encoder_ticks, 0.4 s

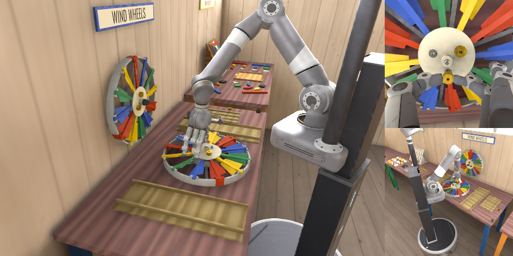R joints 4 38 46 119 -54 46 -51, 439 270 885, -1 2 -100, -33 94 2, 20, tips 0 -24 157, 30 100 175, 0 19 160, -30 95 176. Torso joints 770. Base. Camera -291 1059 1520, 63 -63 -46, -70 -71 2
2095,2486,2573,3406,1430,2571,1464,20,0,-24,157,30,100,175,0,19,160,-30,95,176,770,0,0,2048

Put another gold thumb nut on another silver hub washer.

2092,2490,2568,3408,1427,2561,1473,5,0,-19,155,30,100,175,0,10,156,-30,95,176,770,0,0,2048
